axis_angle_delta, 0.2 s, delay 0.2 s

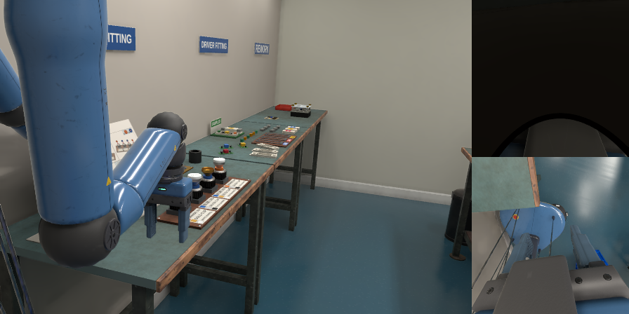R 370 -81 932, 0 0 -100, 40 -92 0, 62. L 520 488 818, 1 -10 -99, 100 5 0, 46. Base. Camera -186 -660 1314, 78 57 -25, 60 -80 4

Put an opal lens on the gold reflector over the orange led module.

right position: 0.0 0.0 0.0
left position: 0.0 -0.1 0.7; rotation: 0.60 -0.68 0.43 0.1; gripper: 3.6
base: 0.0 0.0 0.0
